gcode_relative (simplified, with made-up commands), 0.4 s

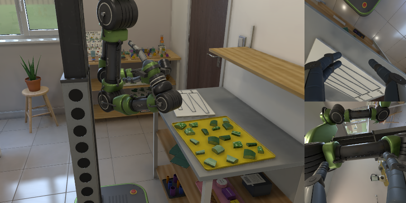R 117 -264 1265, -57 81 14, -12 9 -99, 126, tips 0 -75 146, 12 74 147, -12 74 147. L 371 262 881, 19 1 -98, -53 85 -9, 64, tips 0 41 146, 12 -40 147, -12 -40 147. Base. Camera 26 -1281 1530, 16 91 -39, 98 -18 0

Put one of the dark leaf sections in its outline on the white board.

T1 G91 G1 X-0.4 Y-0.3 Z0.0
T2 G91 G1 X24.8 Y-104.8 Z-3.8 A1.7 B4.3 C-29.1 S64.5
